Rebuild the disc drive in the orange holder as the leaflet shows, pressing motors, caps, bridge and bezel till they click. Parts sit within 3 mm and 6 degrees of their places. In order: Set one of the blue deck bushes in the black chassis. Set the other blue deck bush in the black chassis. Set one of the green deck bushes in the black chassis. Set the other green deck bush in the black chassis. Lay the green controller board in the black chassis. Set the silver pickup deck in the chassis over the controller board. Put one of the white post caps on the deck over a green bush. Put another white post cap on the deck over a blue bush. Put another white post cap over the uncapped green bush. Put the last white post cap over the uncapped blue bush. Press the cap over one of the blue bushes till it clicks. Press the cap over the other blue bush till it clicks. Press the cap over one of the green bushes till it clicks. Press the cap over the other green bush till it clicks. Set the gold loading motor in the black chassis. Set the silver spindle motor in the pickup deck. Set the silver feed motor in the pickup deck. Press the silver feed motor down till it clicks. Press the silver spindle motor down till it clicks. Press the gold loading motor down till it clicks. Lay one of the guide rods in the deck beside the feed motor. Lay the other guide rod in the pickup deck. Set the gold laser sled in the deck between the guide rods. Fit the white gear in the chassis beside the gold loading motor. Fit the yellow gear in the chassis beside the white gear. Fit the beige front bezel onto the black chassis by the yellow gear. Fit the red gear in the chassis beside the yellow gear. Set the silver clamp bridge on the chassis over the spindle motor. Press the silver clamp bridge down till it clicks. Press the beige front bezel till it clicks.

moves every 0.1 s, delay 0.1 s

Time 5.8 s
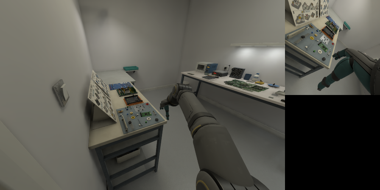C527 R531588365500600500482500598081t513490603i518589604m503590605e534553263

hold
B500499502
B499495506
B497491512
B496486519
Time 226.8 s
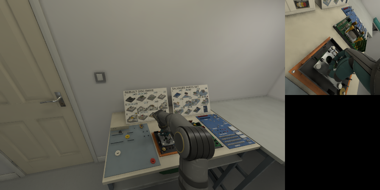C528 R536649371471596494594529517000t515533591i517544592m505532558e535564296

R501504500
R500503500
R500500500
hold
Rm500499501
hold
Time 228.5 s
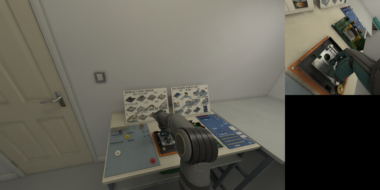C528 R536647368471596495594530517000t515533591i517544592m505531560e535562293

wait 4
R500499500505502501500
R499499499509504501500
R499499499511505502500
R499500499510504502500
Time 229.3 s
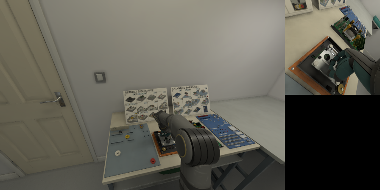C528 R536647368470595500594529516000t515533591i517544592m505531560e535561291

hold
hold
hold
R501500500500501500500
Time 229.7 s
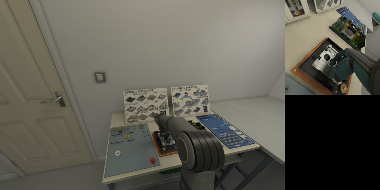C528 R535647368469594510594530515000t515533591i517544592m505531560e534559288

hold
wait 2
R500500501
R501502503
R501503505
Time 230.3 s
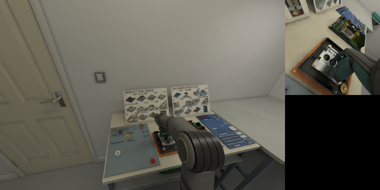C528 R535647368469594510594530515000t515533591i517544592m505531560e534559288

R502504506
R502503506
R502504505
R501505504
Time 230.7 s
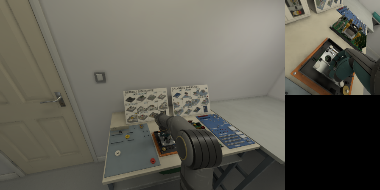C528 R536649370469594510594530515000t515533591i517544592m505531560e534561290

R501505502
R500504500
R500503500
R500500500
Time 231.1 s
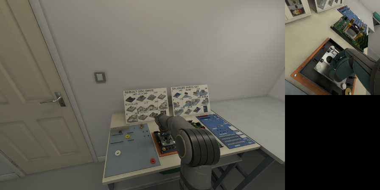C528 R536650371469594510594530515000t515533591i517544592m505531560e534561291

hold
hold
hold
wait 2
Rm500499501
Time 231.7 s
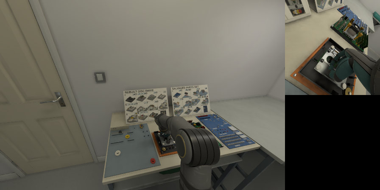C528 R536650371469594510594530515000t515533591i517544592m505531560e534561291

Rt500501499i500498499
R501499500t500499500i500501500m500500499
Rm500501499
Rt500498500i500502500
Rt500496500i499506500m500503501
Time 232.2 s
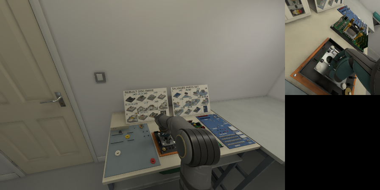C528 R536650371469594510594530515000t515532591i517544592m505530560e534561291

Rt500497500i499505500m500504502
hold
Ri499501500m500503502
hold
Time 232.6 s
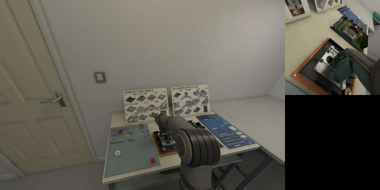C528 R536650371469594510594530515000t515529591i516550592m505534561e534561291

R501498500
R502494500
R503489499m500501500
R505485499
